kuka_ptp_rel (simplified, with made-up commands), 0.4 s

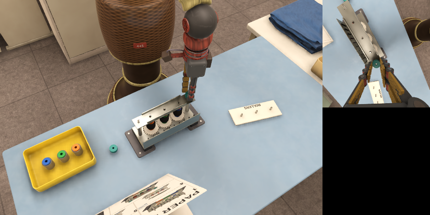R joints -15 18 34 87 0 41 -72, 590 149 145, 0 0 -100, -100 4 0, 24. Torso joints 262. Base. Camera 1100 -4 817, -56 6 -82, 12 99 0

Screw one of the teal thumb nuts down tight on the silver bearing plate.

PTP_REL {A1 0.31, A2 0.16, A3 -0.09, A4 -0.13, A5 0.48, A6 0.33, A7 46.54}
GRIP(16.7)
